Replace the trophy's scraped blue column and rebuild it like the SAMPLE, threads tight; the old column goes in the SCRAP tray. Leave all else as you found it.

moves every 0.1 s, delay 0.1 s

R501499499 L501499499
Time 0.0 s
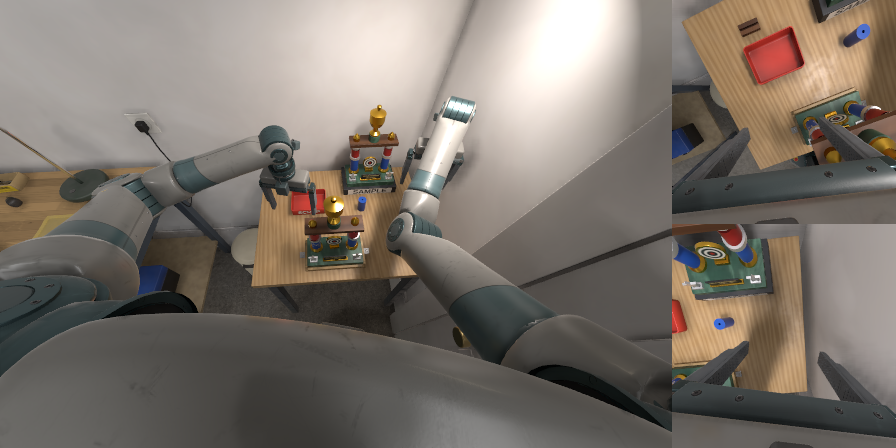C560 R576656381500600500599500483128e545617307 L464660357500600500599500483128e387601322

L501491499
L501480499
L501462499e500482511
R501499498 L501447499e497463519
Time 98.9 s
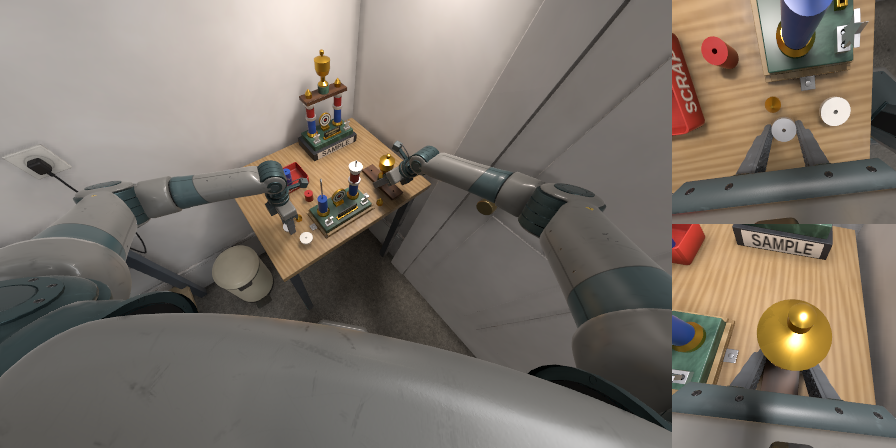C560 R546681406469585543581500558057e610594309 L456683352500600500558500418042e380601317

hold
hold
hold
hold
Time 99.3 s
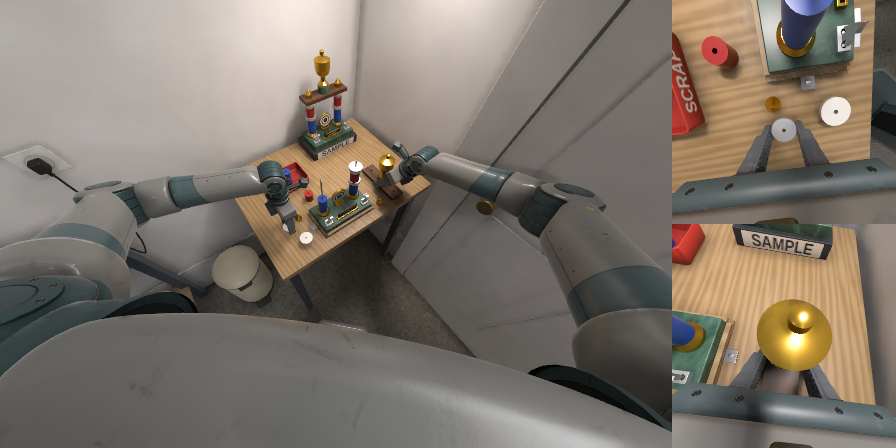C560 R546681406469585543581500558057e610594309 L456683352500600500558500418042e380601317

hold
L501493498
L502485499
L506469501500502500500
L512455503500504500500
L518444506500507500500
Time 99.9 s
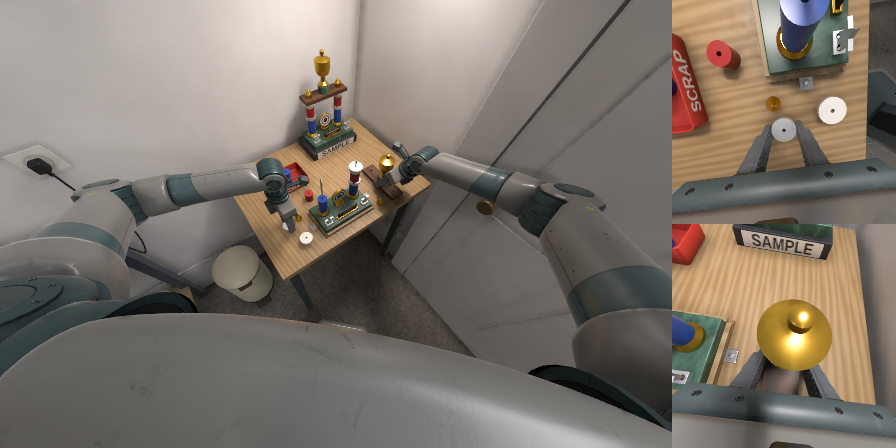C560 R546681406469585543581500558057e610594309 L457677352500600500557500418042e380598319

L524439507500509500500
L526437508500510500500
L527436509500510500500e523473530
L526437509500510500500
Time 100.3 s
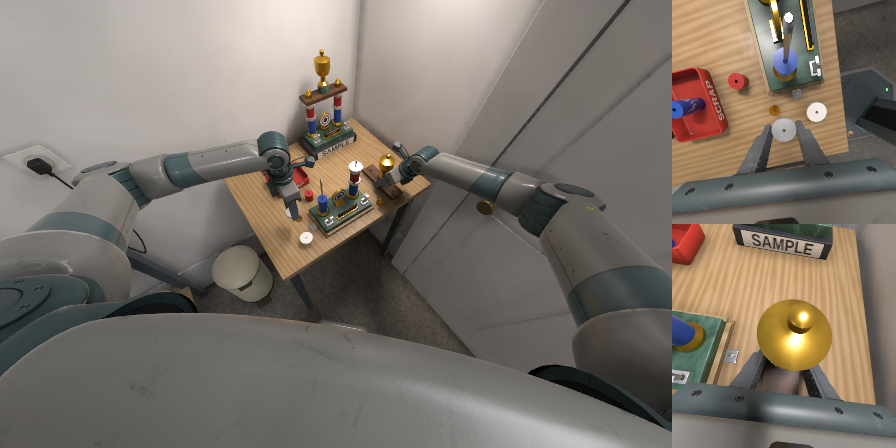C560 R546681406469585543581500558057e610594309 L464659355500600500550500413042e384593325

L526437509500510500500
L527437508500510500500e527464529
L528439509500510500500e528457529
L533450510500510500500e532458528
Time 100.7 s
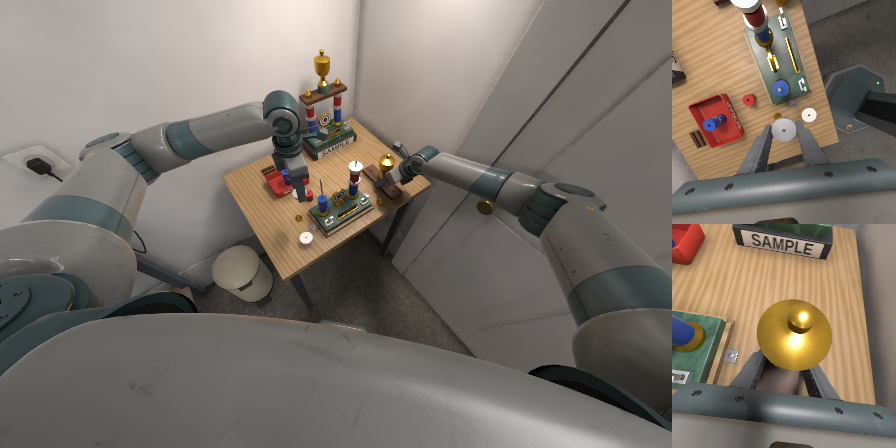C560 R546681406469585543581500558057e610594309 L472638358500600500539500408042e392583334

L537465512500509500500e536461526
L535486512500507500500e535477520
L528501510500505500500
L516509505
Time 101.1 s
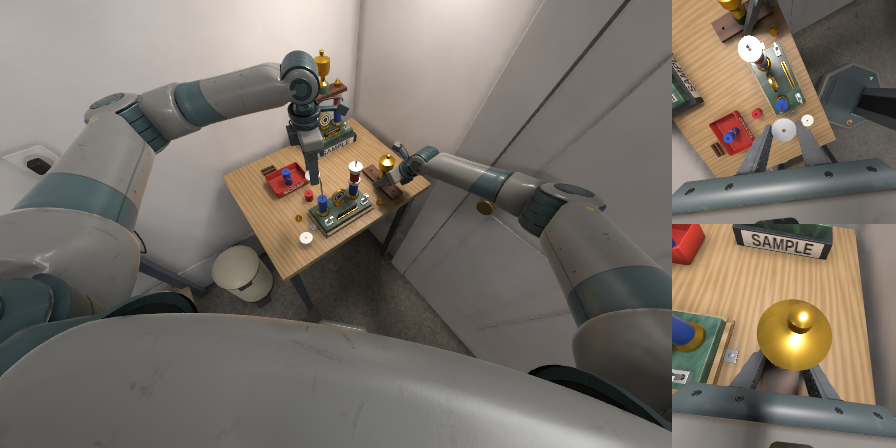C560 R546681406469585543581500558057e610594309 L484625362500600500529500404042e402569343

L507509502
L501506499
hold
hold
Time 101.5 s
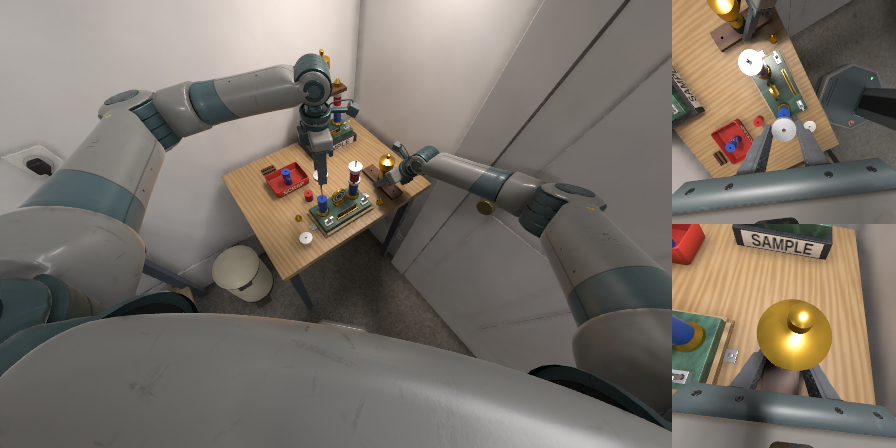C560 R546681406469585543581500558057e610594309 L488628364500600500527500404042e406570344

hold
L499503499
L499506499500499500500
L499510499500493500500
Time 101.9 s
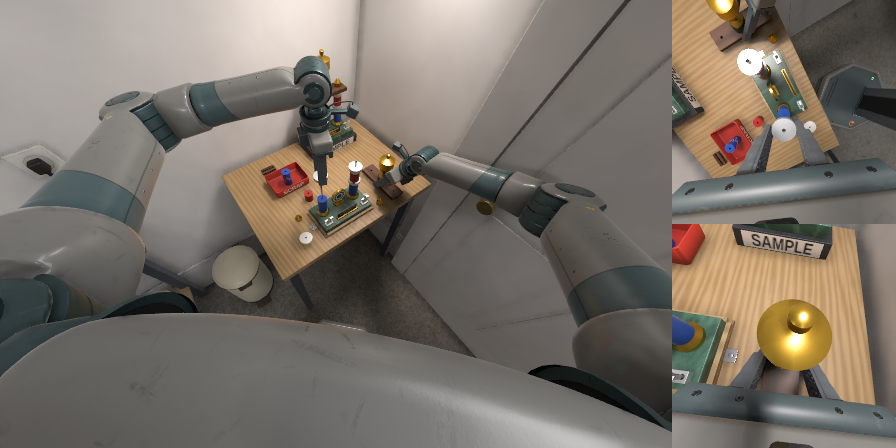C560 R546681406469585543581500558057e610594309 L488629364500600500527500404042e406571344

L499512499500483500500
L500510498500466500500
L500505498501454500500
L500501499501461500500
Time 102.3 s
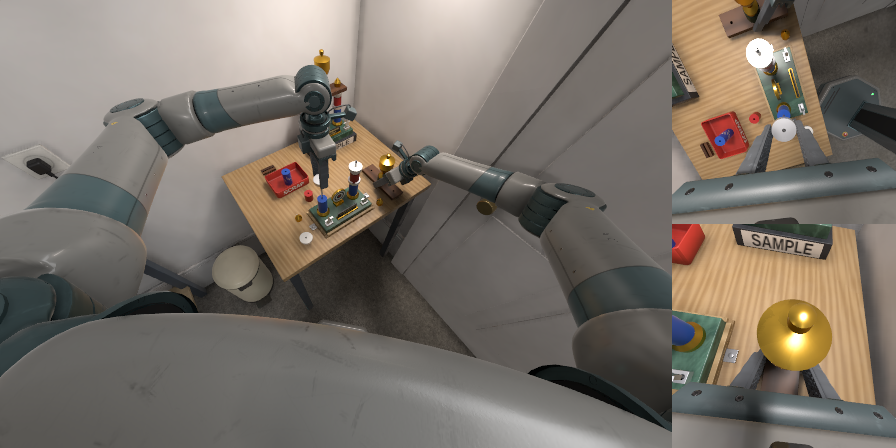C560 R546681406469585543581500558057e610594309 L488633364500600500556500417042e406574343

L500500499500478500500
L500499499
hold
hold
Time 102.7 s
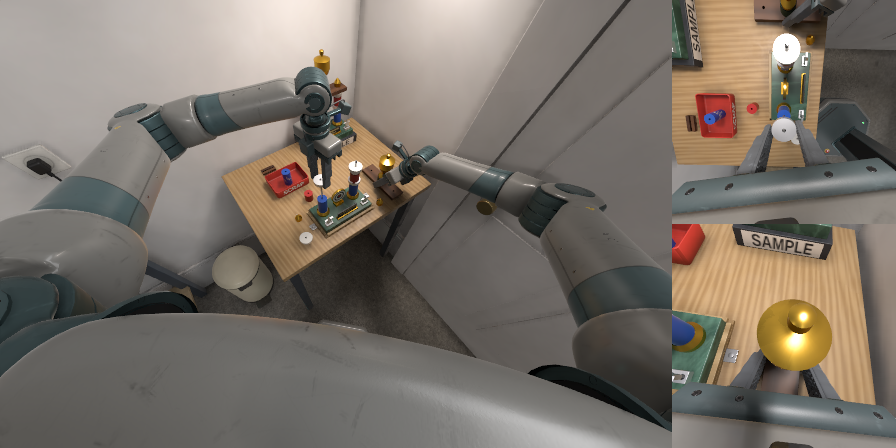C560 R546681406469585543581500558057e610594309 L488633364500600500571500430042e406575343

L500513498500504500500
L500528498500507500500
L500546498500512500500
L500552499501513500500
L500545499501511500500
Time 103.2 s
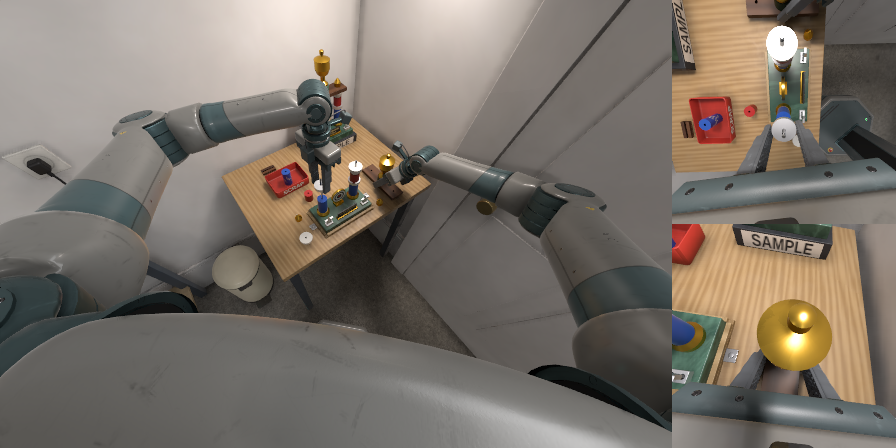C560 R546681406469585543581500558057e610594309 L488641364500600499566500425042e406579342

L500531499501507500500
L500516499
L500506499500501500521e501500500
L500501499
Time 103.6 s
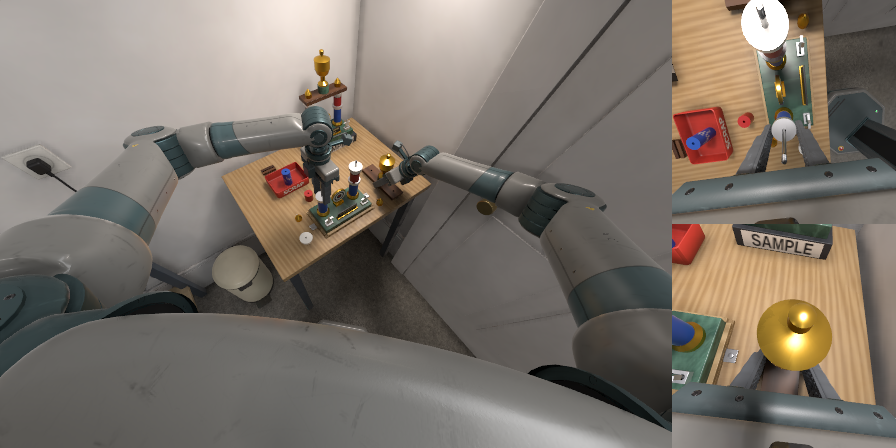C560 R546681406469585543581500558057e610594309 L488654364499600500558500418042e406586340

hold
hold
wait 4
L499498498
hold
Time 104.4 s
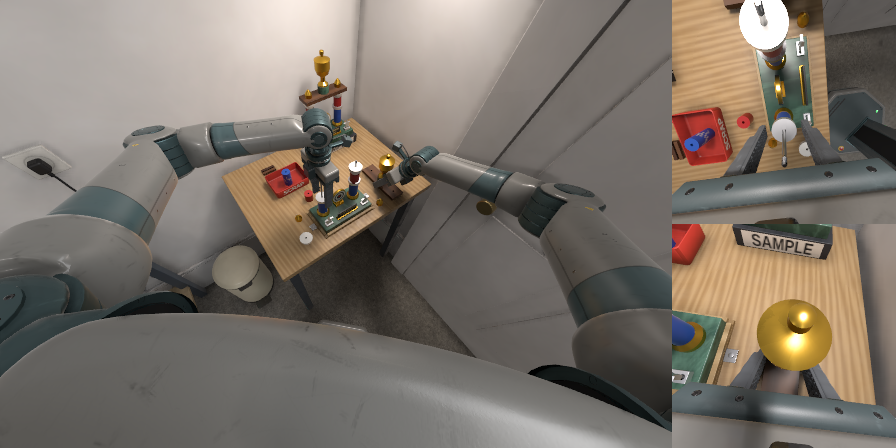C560 R546681406469585543581500558057e610594309 L488654364500600500558500418063e406585340

hold
hold
L500492499
L499486499
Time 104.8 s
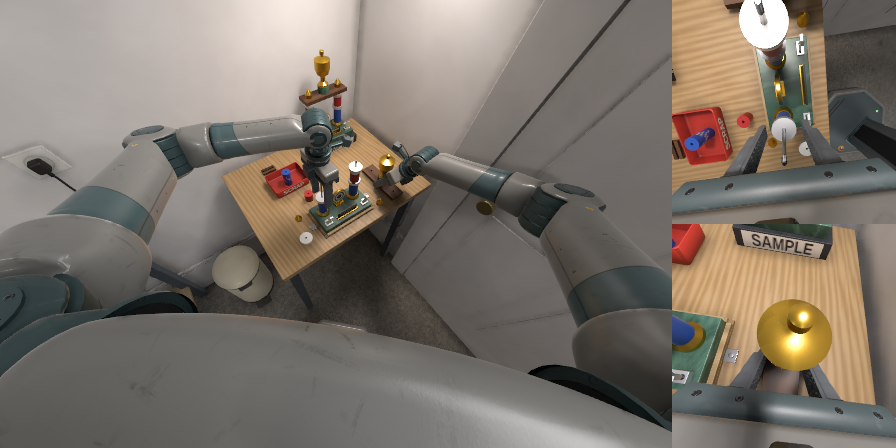C560 R546681406469585543581500558057e610594309 L488654364500600500558500418063e406585340

L492481499
L481482499501500500490
L464486499
L450493500500500500500
